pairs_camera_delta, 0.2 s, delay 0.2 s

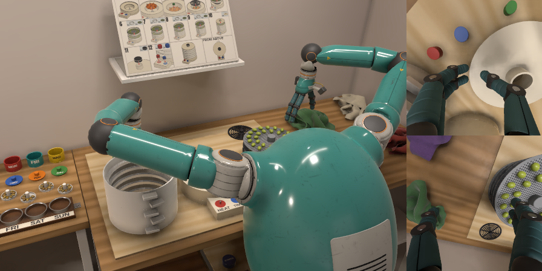R 378 -91 1491, -2 85 53, -73 35 -58, 126, tips 0 -75 146, 12 74 147, -12 74 147. L -247 92 1405, -2 86 51, 25 -49 84, 20, tips 0 20 145, 12 -18 146, -12 -18 146. Base. Camera 874, 1 -85 -52

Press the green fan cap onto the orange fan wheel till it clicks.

R: position x=+0 y=+0 z=+1 | L: position x=-73 y=-29 z=+46 rotation rx=-0.3 ry=+5.1 rz=+2.7 grip=+1 thumb thumb_x=+0 thumb_y=+0 thumb_z=+0 index index_x=+0 index_y=+0 index_z=+0 middle middle_x=+0 middle_y=+0 middle_z=+0 | base forward=+0 left=+0 turn_left=+0.0
